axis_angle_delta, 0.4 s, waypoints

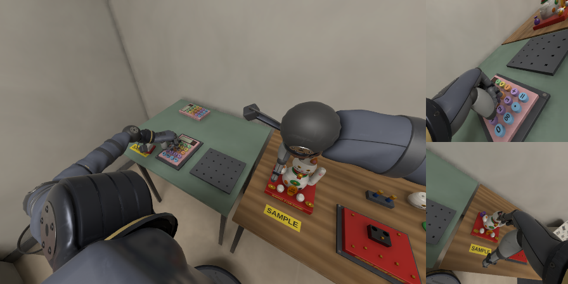R 433 85 271, 0 0 -100, 100 0 0, 96, tips 15 -12 123, 21 106 124, 4 106 125, -13 107 122, -28 104 102. L 383 549 41, 29 -19 -94, -90 29 -34, 0, tips 21 -44 80, 18 -46 124, 6 -44 75, -10 -40 66, -22 -39 60. Base. Camera 111 56 601, 53 49 -69, 67 -74 0

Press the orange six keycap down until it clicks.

right position: 0.0 0.0 0.0
left position: -0.1 -0.1 0.0; rotation: 0.30 0.95 0.02 0.4; thumb: 0.0 0.0 0.0; index: -0.1 -0.2 0.0; middle: 0.0 0.0 0.0; ring: 0.0 0.0 0.0; little: 0.0 0.0 0.0
base: 0.0 0.0 0.0
